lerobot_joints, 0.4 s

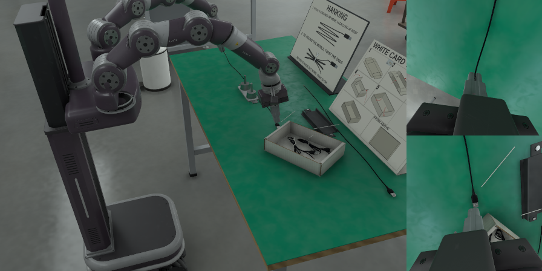R joints 5 52 21 58 1 40 -89, 612 -237 49, 16 -1 -99, 98 -11 16, 0. L joints 26 62 13 50 0 37 -110, 613 460 52, 27 14 -95, -95 -8 -29, 2. Torso joints 687. Base. Camera 100 -1382 838, 17 81 -56, 97 -25 -7
{"right_j1.pos": 5.2, "right_j2.pos": 51.9, "right_j3.pos": 21.1, "right_j4.pos": 57.5, "right_j5.pos": 0.6, "right_j6.pos": 40.0, "right_j7.pos": -89.5, "right_grip.pos": 0, "left_j1.pos": 26.1, "left_j2.pos": 61.9, "left_j3.pos": 12.8, "left_j4.pos": 50.1, "left_j5.pos": -0.4, "left_j6.pos": 37.2, "left_j7.pos": -109.8, "left_grip.pos": 2, "t1.pos": 686.6, "forward.pos": 0.0, "left.pos": 0.0, "turn_left.pos": 0.0}

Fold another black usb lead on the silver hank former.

{"right_j1.pos": 4.8, "right_j2.pos": 54.2, "right_j3.pos": 19.1, "right_j4.pos": 55.0, "right_j5.pos": 0.5, "right_j6.pos": 43.5, "right_j7.pos": -89.6, "right_grip.pos": 43, "left_j1.pos": 26.1, "left_j2.pos": 62.0, "left_j3.pos": 12.8, "left_j4.pos": 50.0, "left_j5.pos": -0.4, "left_j6.pos": 37.3, "left_j7.pos": -109.8, "left_grip.pos": 0, "t1.pos": 686.5, "forward.pos": 0.0, "left.pos": 0.0, "turn_left.pos": 0.0}
